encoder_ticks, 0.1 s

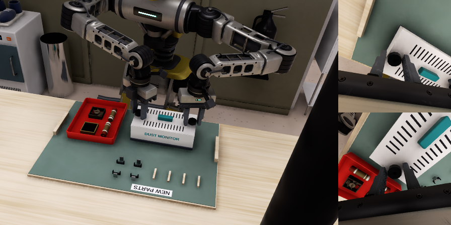R joints 96 -10 -100 72 99 -82 -79, 405 126 934, 1 0 -100, 35 94 1, 35. L joints 77 74 -78 122 87 -92 79, 359 302 934, 0 0 -100, 52 -86 1, 35. Torso joints 398. Camera 1172 513 1614, -74 -27 -62, -40 91 8
3144,1938,914,2871,3174,1120,1149,35,2929,2888,1163,3437,3039,1005,2946,35,398

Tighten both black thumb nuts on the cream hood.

3136,1940,922,2870,3166,1115,824,35,2929,2887,1160,3438,3036,1007,3272,35,399
